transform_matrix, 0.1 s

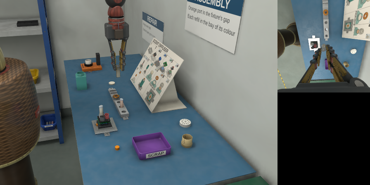R 538 104 272, 1 0 -100, 98 18 1, 18. Base. Camera 505 -951 670, 10 89 -45, 99 -11 1
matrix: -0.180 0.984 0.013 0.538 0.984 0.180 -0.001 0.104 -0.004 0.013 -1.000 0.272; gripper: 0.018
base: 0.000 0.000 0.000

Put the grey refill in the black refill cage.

matrix: 0.067 0.998 0.004 0.503 0.998 -0.066 -0.003 0.072 -0.002 0.005 -1.000 0.302; gripper: 0.013
